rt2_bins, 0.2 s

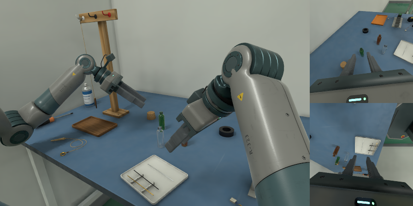R 535 -135 140, 6 63 -78, -100 9 0, 40. L 707 170 129, 49 -60 -63, -78 -63 0, 44. Camera 185 -402 418, 68 64 -36, 67 -74 -7

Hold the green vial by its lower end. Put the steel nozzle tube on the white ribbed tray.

1 128 128 128 128 128 128 176 128 128 128 128 128 128 168
